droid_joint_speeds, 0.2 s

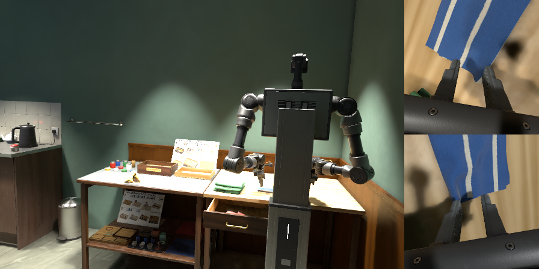R joints -5 21 -50 114 22 -74 -61, 347 -124 867, 39 11 -91, 92 2 40, 27. L joints -21 12 -21 117 3 -70 -54, 335 186 864, 39 -10 -91, -89 -29 -35, 33. Torso joints 939. Base. Camera -1644 58 1423, 95 28 -12, 28 -96 3

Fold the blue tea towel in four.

[-0.18, -0.18, 0.51, 0.06, -0.46, -0.13, -0.07, 0.75, 0.12, -0.17, 0.01, -0.02, 0.26, -0.27, 0.23, 0.67, 0.000, 0.000, 0.000, 0.00]
